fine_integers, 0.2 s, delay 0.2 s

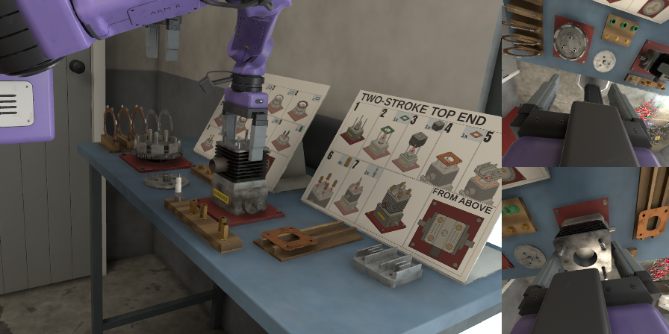R 512 -124 139, 0 0 -100, -6 -100 0, 94. L 488 204 304, 0 0 -100, 0 -100 0, 94. Base. Camera -61 -867 371, 61 75 -28, 79 -61 8
51189,-12396,13906,31399,-903,-62,9400,48767,20351,30368,31409,-23,11,9400,0,0,0

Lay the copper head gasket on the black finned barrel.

51055,-13418,20353,31413,-913,-72,8900,48777,20333,30388,31409,-23,14,9400,-10,1,-1
